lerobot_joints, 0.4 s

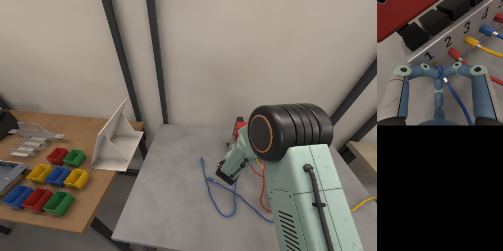R joints -16 43 117 -135 50 -52, 595 39 917, 80 -32 -51, -61 -44 -67, 11, tips 0 -10 128, 13 7 132, -15 5 131. Torso joints 305. Base. Camera 53 222 1565, 75 11 -66, 14 -99 0
{"j1.pos": -16.0, "j2.pos": 43.2, "j3.pos": 117.2, "j4.pos": -134.7, "j5.pos": 49.5, "j6.pos": -52.2, "grip.pos": 8, "thumb_x.pos": 0.0, "thumb_y.pos": -10.5, "thumb_z.pos": 128.1, "index_x.pos": 12.8, "index_y.pos": 7.5, "index_z.pos": 131.6, "middle_x.pos": -14.6, "middle_y.pos": 4.7, "middle_z.pos": 131.3, "t1.pos": 304.6, "forward.pos": 0.0, "left.pos": 0.0, "turn_left.pos": 0.0}

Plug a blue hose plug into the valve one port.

{"j1.pos": -14.1, "j2.pos": 45.1, "j3.pos": 120.7, "j4.pos": -147.7, "j5.pos": 59.6, "j6.pos": -42.7, "grip.pos": 0, "thumb_x.pos": 0.0, "thumb_y.pos": -4.8, "thumb_z.pos": 125.8, "index_x.pos": -6.2, "index_y.pos": -3.2, "index_z.pos": 114.7, "middle_x.pos": 6.3, "middle_y.pos": -1.3, "middle_z.pos": 114.4, "t1.pos": 304.7, "forward.pos": 0.0, "left.pos": 0.0, "turn_left.pos": 0.0}
